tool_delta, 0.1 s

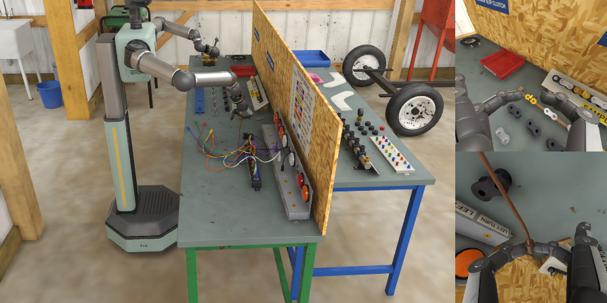R 105 969 2099, 31 88 37, -83 6 55, 8, tips 0 -15 128, 23 83 144, 0 11 131, -23 78 145. L -15 830 2804, 70 47 54, 61 -1 -79, 25, tips 0 23 129, 23 -102 129, 0 -20 131, -23 -103 129. Base. Camera 1057, 0 49 87, 100 0 0

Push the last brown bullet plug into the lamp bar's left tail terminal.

R484499490505494483492t500510495i500505497m500482488r500500500 L500500500500500500501t500500500i500500500m500500500r500500500 B500500500
